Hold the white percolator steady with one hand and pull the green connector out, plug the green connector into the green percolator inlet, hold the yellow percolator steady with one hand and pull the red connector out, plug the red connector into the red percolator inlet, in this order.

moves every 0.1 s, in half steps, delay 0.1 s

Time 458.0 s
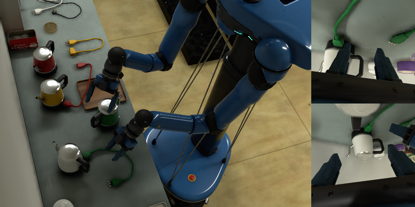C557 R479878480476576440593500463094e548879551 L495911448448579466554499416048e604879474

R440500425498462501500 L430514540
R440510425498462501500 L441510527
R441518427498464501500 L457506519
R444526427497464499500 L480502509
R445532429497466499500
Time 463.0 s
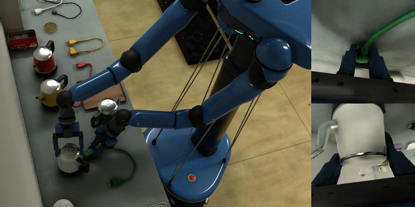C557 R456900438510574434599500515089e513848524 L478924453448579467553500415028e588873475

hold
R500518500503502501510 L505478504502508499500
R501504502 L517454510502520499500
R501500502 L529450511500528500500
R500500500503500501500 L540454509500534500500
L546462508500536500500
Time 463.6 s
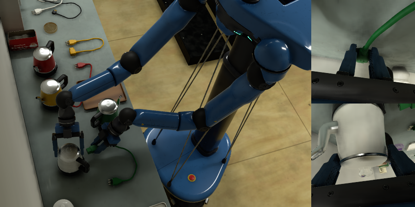C557 R456900438510575434599500514094e514850524 L483916455443579476538500408028e597877474

L547472502500536500500
L546480500500538500500
R500496500 L545484499500538500500
R497474507 L544486497500536500500
R498450516500502500500 L545488499500536500500
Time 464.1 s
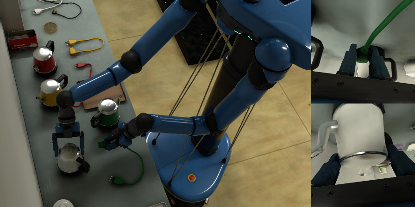C557 R456899438510575435599500515094e515850525 L496908456438579498504500400028e609881472

R507432529500508500500 L548490499499536498500
R515430540500514500500 L550492500499538498500
R527456547503522501500 L548492499500538500500
R536484550504530499500 L548496499500536500500
R539500551503534498500 L549500498500536500500
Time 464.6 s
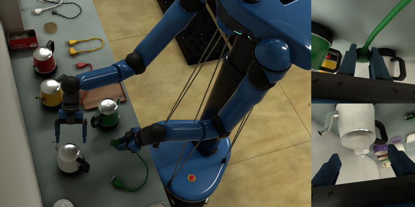C557 R460884448500576435600501501094e524863532 L509906455441579519469500405028e616882471

R539504551502536499500 L549502498500536500500
R541504550502536499500 L549504498501536497500
R542502551502536499500 L548502499501536497500
R540502552502534499500 L539502498500530500500
R540504552502534499500 L528502498500522500500
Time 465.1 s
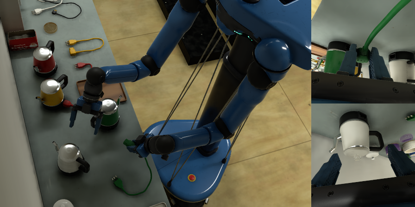C557 R471884462479577440594500467094e541875543 L522906455451579538439500421028e618882470

R540504552502536499500 L514502500
R540502552502536499500 L504500499
R541502554502534499500
R541502554502534499500
R543502553502534499500
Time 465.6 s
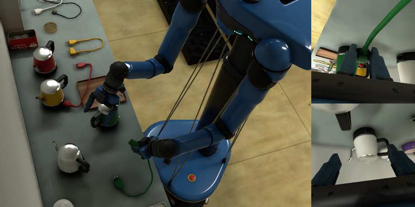C557 R483885477461578451578500437094e557881553 L525907454454579541433500425028e618882469

R541502554502536499500 L500500500500502500500
R541502554502536499500
R541502554500534500500
R541502554500534500500
R542502551502534499500
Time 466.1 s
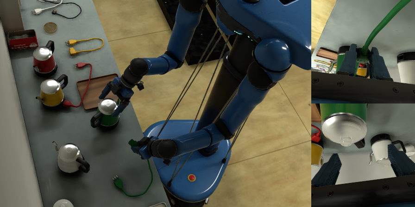C557 R494885492447578467553500415094e569883564 L525907454455579542433500426028e618882469

R534502543500528500500
R523502530500520500500
R513502515
R505500504502502499500
hold
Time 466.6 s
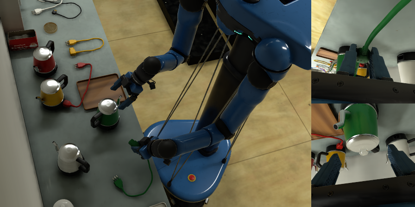C557 R501886501442579478536500407094e573883569 L525907455455579542433500426028e618882469

hold
hold
hold
L501498502
L505496504
L507496503
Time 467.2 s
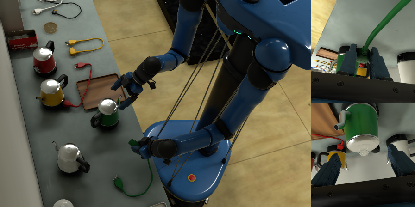C557 R501885501443579478536500407094e572883569 L526906455455579541433500426028e618882469

hold
hold
R482514495
R463528489500502500500
R462534487
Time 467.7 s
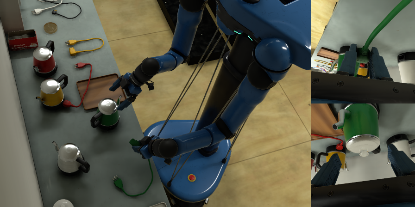C557 R497889499442579479535500406094e572883567 L526906455455579542433500426028e619882470

R471534489
R480532492
R487532495 L501498502
R491530497
R492528498
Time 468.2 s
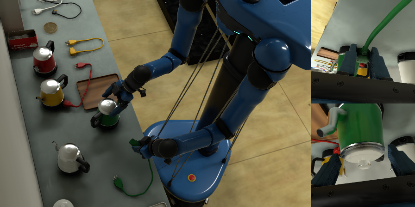C557 R491898497442579479535500406094e571883567 L526906455455579542433500426028e619882470

R494516499
hold
hold
R502500499498500501484
hold
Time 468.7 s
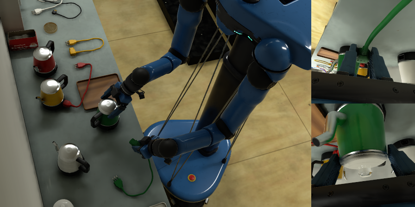C557 R491900497442579478535500406094e572883567 L526906455455579542433500426028e619882470

hold
hold
hold
hold
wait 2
R503488493502494499500
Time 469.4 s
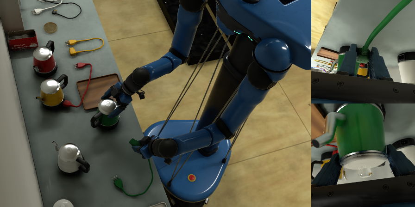C557 R491900497442579478535500406090e572883567 L526906455455579542433500426028e619882470

R508478483502488499500
R516478467498480501500
R524486457499472503500
R527490450499466503500
R527494448498466501500
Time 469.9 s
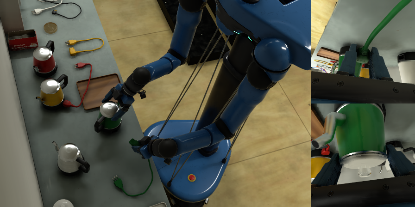C557 R495897489447579469551501414089e570883565 L526906455455579542433500426028e619882470

R527496448500466500500
R527498450500466500500
R523500458498472501500
R518504469500478500500
R512508482500488500500
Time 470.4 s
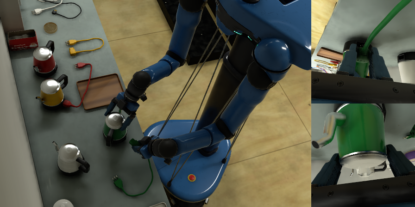C557 R501898476459579454574500433089e568883562 L526906455455579542433500426028e619882470

R507510493498494501500
R504508499
hold
hold
hold
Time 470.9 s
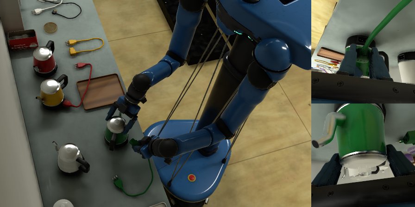C557 R502900474460578452577501437089e569883563 L526906455455579542433500426028e619882470

R500500500 L498520504
R500502500 L494540506498498501500
R500504500 L494548509
R500506500 L494548509500498500500
L493546507
